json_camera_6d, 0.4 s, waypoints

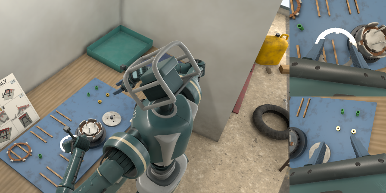R -161 -45 1745, -71 40 58, 17 -70 70, 64. L -364 229 1503, -43 10 90, 83 -35 44, 67. Base. Camera 2233, 9 -69 -72
{"right": {"position": [-0.161, -0.045, 1.745], "rotation": [-0.677, -0.598, -0.428, 0.175, -0.696, 0.696], "gripper": 0.064}, "left": {"position": [-0.364, 0.229, 1.503], "rotation": [-0.353, -0.933, -0.069, 0.830, -0.347, 0.436], "gripper": 0.067}, "base": [0.000, 0.000, 0.000]}

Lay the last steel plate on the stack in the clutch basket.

{"right": {"position": [-0.161, -0.045, 1.745], "rotation": [-0.677, -0.598, -0.428, 0.174, -0.696, 0.696], "gripper": 0.064}, "left": {"position": [-0.312, 0.158, 1.545], "rotation": [-0.220, -0.975, -0.013, 0.925, -0.213, 0.314], "gripper": 0.070}, "base": [0.000, 0.000, 0.000]}
